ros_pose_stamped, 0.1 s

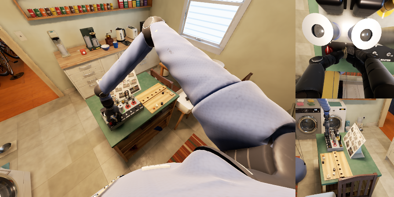R 640 127 933, 1 0 -100, 41 -91 0, 5, tips 0 -13 176, 15 13 178, -15 14 178. Base. Head -17 49. Camera 148 -10 1715, 62 -20 -76, -29 -96 1
pose: {position: {x: 0.6398, y: 0.1270, z: 0.9334}, orientation: {x: -0.977, y: -0.212, z: -0.004, w: 0.000}}
gripper: {position: 0.0047}
thumb: {thumb_x: 0.0000, thumb_y: -0.0133, thumb_z: 0.1756}
index: {index_x: 0.0152, index_y: 0.0135, index_z: 0.1778}
middle: {middle_x: -0.0152, middle_y: 0.0144, middle_z: 0.1775}
base: {forward: 0.0000, left: 0.0000, turn_left: 0.000}
head: {pan: -0.294, tilt: 0.847}

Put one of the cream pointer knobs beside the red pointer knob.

pose: {position: {x: 0.6395, y: 0.1266, z: 0.9335}, orientation: {x: -0.977, y: -0.211, z: -0.004, w: 0.000}}
gripper: {position: 0.0031}
thumb: {thumb_x: 0.0000, thumb_y: -0.0139, thumb_z: 0.1752}
index: {index_x: 0.0152, index_y: 0.0140, index_z: 0.1778}
middle: {middle_x: -0.0152, middle_y: 0.0145, middle_z: 0.1776}
